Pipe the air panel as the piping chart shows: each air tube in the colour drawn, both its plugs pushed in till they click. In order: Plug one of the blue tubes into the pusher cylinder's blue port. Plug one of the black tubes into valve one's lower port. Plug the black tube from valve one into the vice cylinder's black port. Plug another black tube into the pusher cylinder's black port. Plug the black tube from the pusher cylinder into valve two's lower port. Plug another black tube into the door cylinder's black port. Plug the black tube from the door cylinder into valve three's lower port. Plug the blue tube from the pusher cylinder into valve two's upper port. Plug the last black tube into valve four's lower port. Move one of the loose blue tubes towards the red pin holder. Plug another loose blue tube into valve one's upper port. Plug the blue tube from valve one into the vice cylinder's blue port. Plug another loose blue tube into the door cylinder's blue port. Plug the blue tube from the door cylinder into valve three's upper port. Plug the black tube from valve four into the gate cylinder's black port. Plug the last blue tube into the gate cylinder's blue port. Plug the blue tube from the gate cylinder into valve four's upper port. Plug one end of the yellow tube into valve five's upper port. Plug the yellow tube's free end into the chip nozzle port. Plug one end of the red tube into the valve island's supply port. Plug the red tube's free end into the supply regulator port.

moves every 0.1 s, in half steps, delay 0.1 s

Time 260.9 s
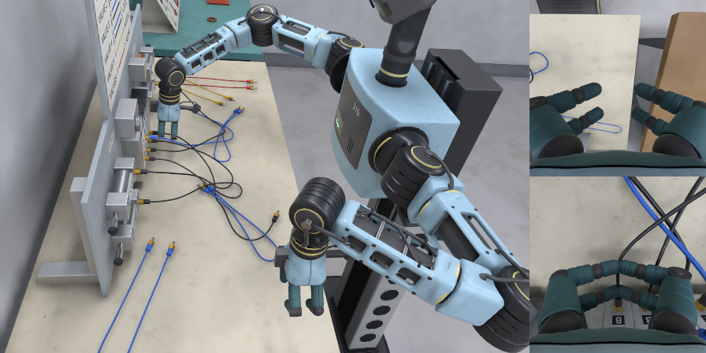C540 R446700522493600499512500401000t519496609i519506608m481505608r481495608e513619559 L530661361501600500512500401036t519526611i519474610m481474611r481526610e600622334

R503500500500500500500t500512488i500482482m500483483r500517483 L500502510500498500500t500498499i500503499m500503499r500497499
R500498500t500500496i500495493m500496494r500504494 L493506521500494500500t500492496i500512494m500512494r500488494
R503490500t500485501i500513501m500514501r500486501 L483516542500488500500t500497499i500504498m500504498r500495498
R510476502t500481501i500520502m500521502r500479502 L472526564501482502500t500490494i500513492m500513492r500487492
R527456509500500500500t500481502i500520503m500522502r500478502 L463536588501476502500t500502501i500496502m500496502r500504502
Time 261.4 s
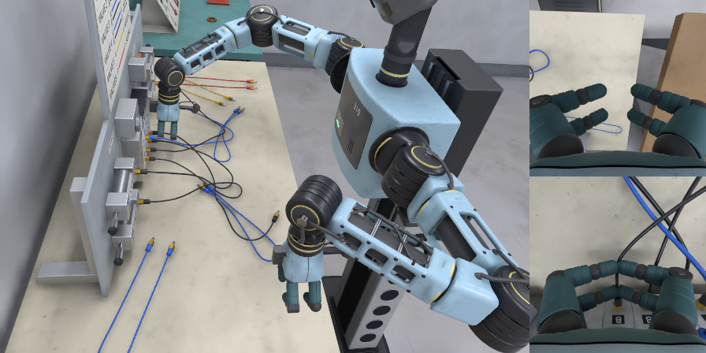C540 R446699522494600499512500401007t519488609i519511608m481510608r481489608e513619559 L528663365501600500516499401024t519521608i519481607m481481607r481519607e595621333

R549438520500500497500t500490501i500512502m500512502r500487502 L460542609501470502500
R579430534501500492500r500496500e556472557 L465548623501466502500
R606428546501500489500i500501500e575472568 L473550629501464502500
R625430554500500487500 L488550632501464502500
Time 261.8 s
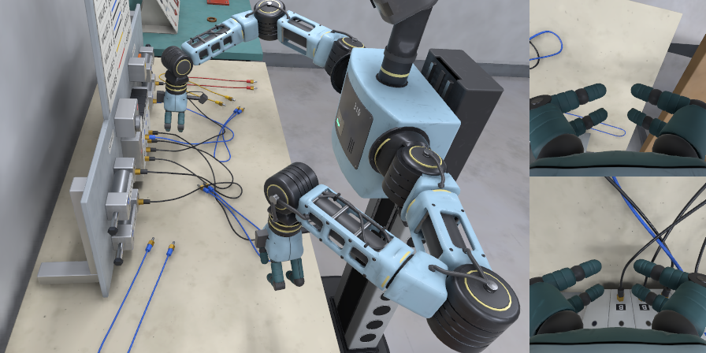C540 R455689526495600500512500401036t519474610i519526610m481526611r481474610e522614569 L521671383501600499533499406029t519523609i519478609m481478609r481522609e574620332

R635430553500500490500 L502550634501464502500e367506532
R638430551 L520552633503466503500e374508542
R640430547501498494500 L531554629503466503500
R639432545 L543568614503470503500
